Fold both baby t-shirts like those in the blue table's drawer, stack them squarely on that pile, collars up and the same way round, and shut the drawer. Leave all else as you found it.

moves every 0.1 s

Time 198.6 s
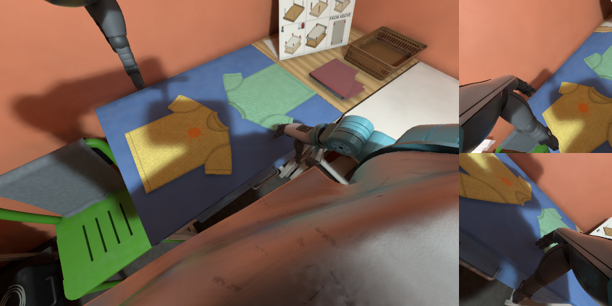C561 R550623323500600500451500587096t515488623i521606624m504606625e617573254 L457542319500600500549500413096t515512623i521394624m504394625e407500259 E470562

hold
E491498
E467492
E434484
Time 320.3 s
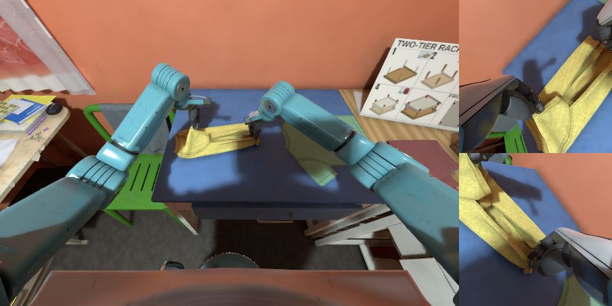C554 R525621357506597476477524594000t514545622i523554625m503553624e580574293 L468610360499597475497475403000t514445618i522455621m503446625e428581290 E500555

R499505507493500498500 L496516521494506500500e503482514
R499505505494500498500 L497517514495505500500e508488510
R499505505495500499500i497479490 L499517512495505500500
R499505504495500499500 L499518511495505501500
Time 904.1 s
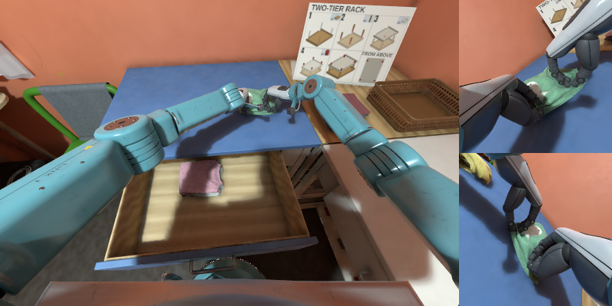C554 R541613387487597518441478577002t516540622i521556623m504558623e580572292 L517613386523595521494523403004t516460622i521442624m504440623e454560300 E500555

Rt500504499i500498500m500500501 L500504501t501490497i499507498m500501501
R500503501t502516494i500490497m500496499 Lt502479490i499515494m500505499
Rt503526487i499483492m500492497 Lt503474487i499518492m500507498
Ri499484492m500492497
Rt504521489
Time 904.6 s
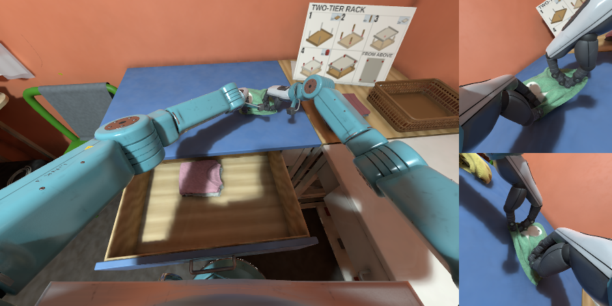C554 R541613388487597518441477577000t515547620i521553623m504554622e580572293 L517613386523595521493523403001t515458622i518442624m504442622e455560300 E500555

Rm501494498 Li502520491m501507498
Ri499483492m501494498 Lt504475487
Rt504521489i499482492m501493498
R501500501 L500501500
R501495500i500481491m500493497 L500496500
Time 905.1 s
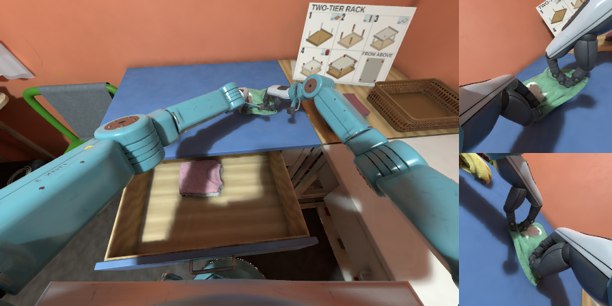C554 R541612388487597518440478577000t515547620i519554624m504553623e580572292 L517612386523595521494523403001t514458622i517442624m505443623e455560300 E500555

R501490500t504522488 L500491500e496493504
R500487500i500480491 L500488500t505474487e495490505
R499489500t505522488m501493497 L499489500t504480492i503516494m500504499e496491504
R500495500 Lt503487495i503512496m500502499
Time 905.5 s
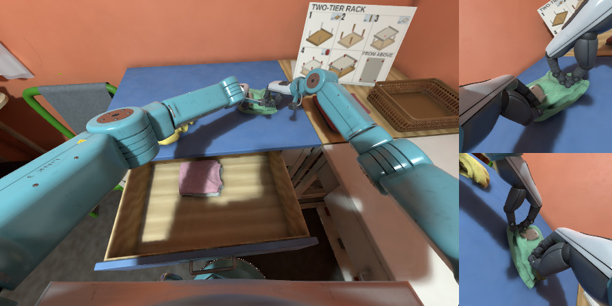C554 R541608387487597518441478577000t514548620i521553625m504552623e581571293 L517608386523595520494522403000t515458622i519442625m505443624e453557301 E500555

Ri499480490 L500498500t502491497i502510497m500501500
Rt505522488 Li500511497m500502500
Rm500493496
Rt505523488
R500500500t505522488 Lt501488496m500503499
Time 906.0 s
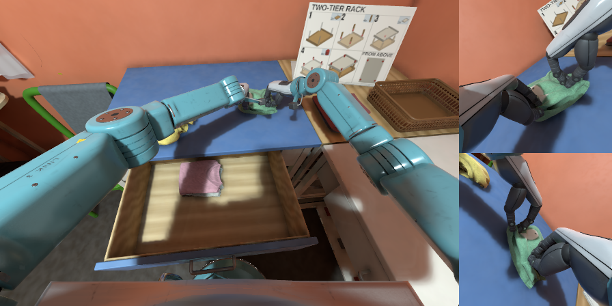C554 R541608387487597518441478577000t513549620i521553625m504550622e581570293 L517608386523595520494522403001t516459623i520443625m505442624e453557301 E500555

R501500499499503500500t504512494i499487494m500499500 L500502500
R501499497498506499500t503499500i500496498m501503501 L500503500
R502499496497507498500t501483504i500509501m500511503 L500504500i500510496
R502499496497507498500t501488504i500503501m500507503 L500503500i500511496
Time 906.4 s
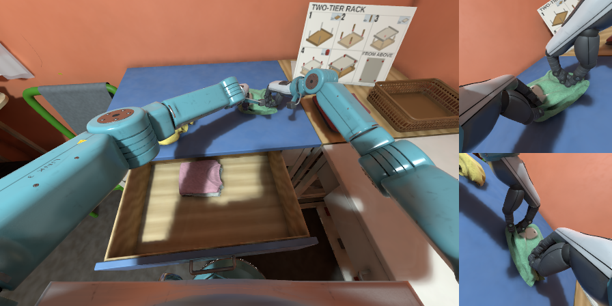C554 R541608386489598517445480581000t515547621i521555625m504551623e582571292 L517609386523595520494522403001t516459623i520443625m505443624e453557301 E500555

R502500496497507499500t500485503i500508501m500510502 L500503500
R502500496497506499500t500495501i500502500m500503500 L500503500
R502500496497506498500t500492501i500507500m500508500 L500503500
R502499496497507498500t500498500i500501500m500501500 L500503500m500503499
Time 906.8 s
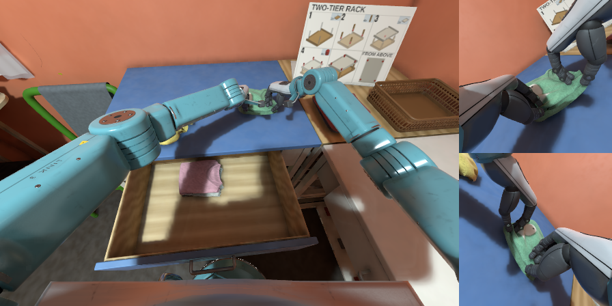C554 R542607385492599513452484586014t515533624i521561626m504561625e583571291 L517610386523595520494522403001t516459623i521443625m505443624e453558301 E500555

R502499495497507498500t500494500i500506500m500506500 L500503500
R502501496497506498500t500490500i500510500m500510500 L500503500
R502507498498504499500t500488500i500512500m500512500
R500512499t500491500 L500502500
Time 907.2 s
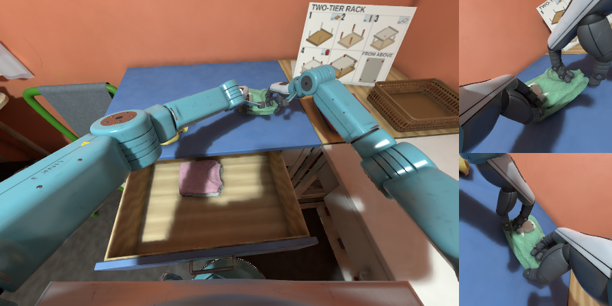C554 R543608383496599510460489591036t515522625i521573626m504573625e584572291 L517611386523595520494522403001t516459623i521443625m505443624e454558301 E500555

R500516499
R500515500t501500500i500499500m500499500
R500510501i500499500m500499500
R499506501t500503500i500498500m500498500
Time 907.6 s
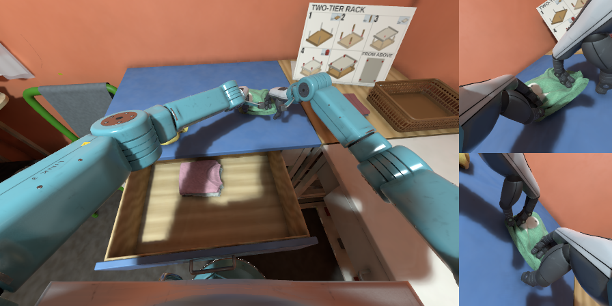C554 R543612383496599510461489591043t515517625i521575626m504575625e583574291 L517611386523595520494522403001t516459623i521443625m505443624e454558301 E500555

R499506502500500500500t500506499i500497499m500499500
R499506502501500500500t501512499i500494499m500498500
R499506502t502520496i500490498m501496499
R499506502501500501500t502522495i500489498m501495499
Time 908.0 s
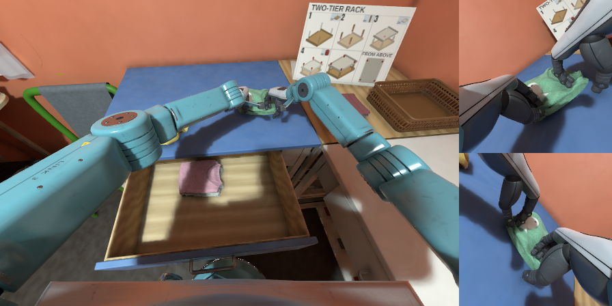C554 R543613384496599511461488591030t515525624i521569625m504572625e582574291 L517611386523595520494522403001t516459623i521443625m505443624e454558301 E500555

Rt502522493i500487496m500492498
R500504500t501510497i500492498m500495499 L500500500
R500503501501499500500t498485505i500506503m500502502
R500503501t498486505i500507503m500503502
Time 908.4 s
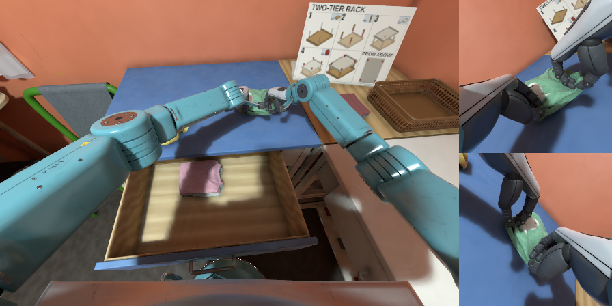C554 R543613384495599512461487591005t517543619i521559622m504566623e582574290 L517611386523595520494522403001t516459623i521443625m505443624e454558301 E500555

R500503501501500500500t499495502i500502501m500501501
R500504502501500501500t500496501i500503501m500500501
R500504502501500501500t500499501m500503501
R500504502501500501500t500504500i500500501m500502501
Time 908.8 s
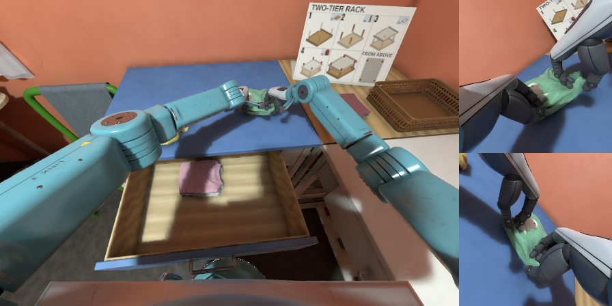C554 R542613385494599515460484590019t515531623i521563625m504567624e582574290 L517611386523595520494522403001t516459623i521443625m505443624e454558301 E500555

R500504502501500500500t501512497i500495498m500499500
R499505502502500501500t502519494i500490497m500496499
R499504502502500501500t503524491i499486495m500493498
R500503501502500501500t502516493
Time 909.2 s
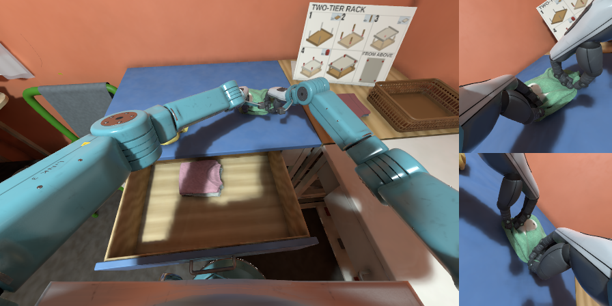C554 R542613386493598517461481590000t517545620i521557623m504563623e582575290 L517611386523595520494522403001t516459623i521443625m505443624e454558301 E500555

Rt501511496m500496500
Rt501507497i500492497
Rt500504499i500494499m500499501
Rt502513494i500488496m500495499
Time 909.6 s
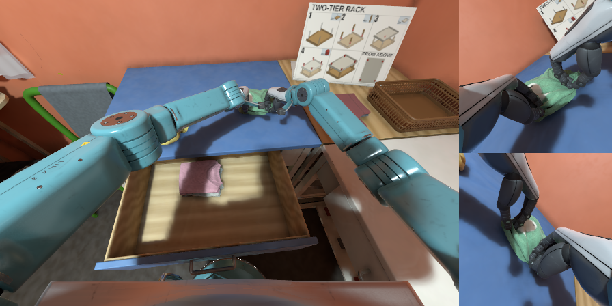C554 R542613386492598519461480590000t516546620i520556623m504561623e582575289 L517611386523595520494522403001t516459623i521443625m505443624e454558301 E500555

Rt503519490i500484493m500493497
Rt503519490i499484493m500492497
Rt503519490
hold
